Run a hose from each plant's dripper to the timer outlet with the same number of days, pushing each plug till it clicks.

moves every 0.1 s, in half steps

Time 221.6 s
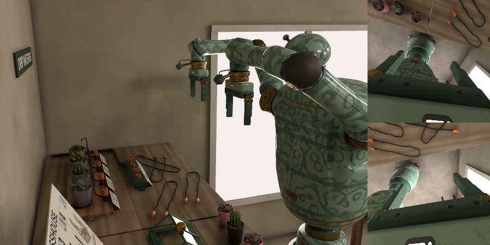C515 R511575630500600500465500594110e579524658 L540574532499600500466499594110e568527465

hold
R502494499e490526522 L502494499
R502480499e489520526 L502480501e509478504
R502466501e500476506 L503464503e514460506
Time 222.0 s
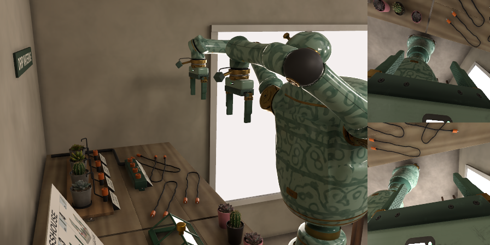C515 R511572630499600500465500594110e577526660 L540571532499600500466499594110e568525465

R504452501e511436488 L504452501e517450508
R504446501501500502500e514426483 L504448499e519448507
R502452499e511436486 L501452498e514452506
R500460500e504448493 L500460500e512458505
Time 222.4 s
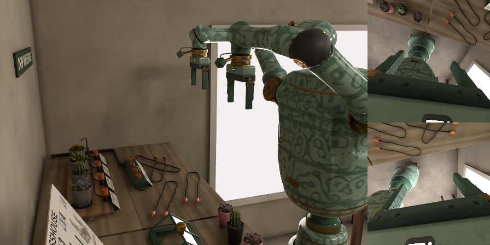C515 R512561630499600500465500594110e579512658 L540561532499600500466499594110e572513467

R498462501e501454496 L498462501e510460505
R500460500e501454496 L500460500e510460505
R500460500e499456498 L502462499e509460504
R500468500500500500500e496458501 L499468498e507462502
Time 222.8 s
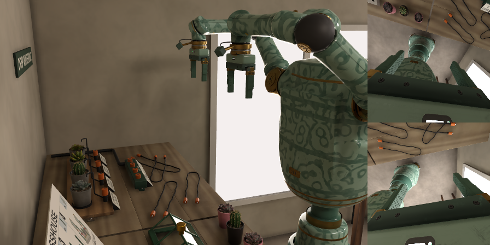C515 R511552630499600500465500594110e580502657 L540552532499600500466499594110e574505468

R499482498e495468504 L498482499e502472501
R498494499
hold
hold
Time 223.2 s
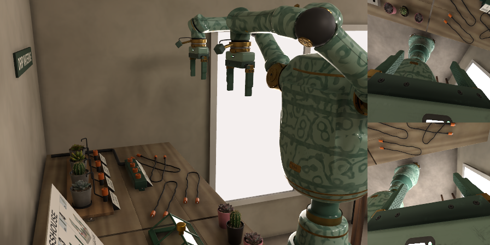C515 R511551630499600500465500594110e579498657 L540551532500600500466500594110e575501468

R502496499500500500500
hold
B500499501
B499495503
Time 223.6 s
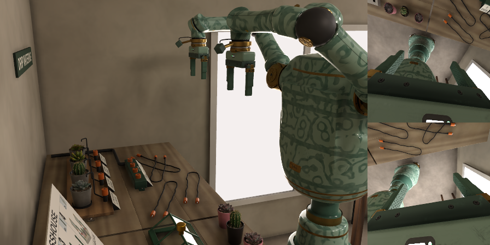C515 R511551630499600500465500594110e579498657 L540551532499600500466499594110e575501468

B499489507
B498484512
B498478515
B497473518
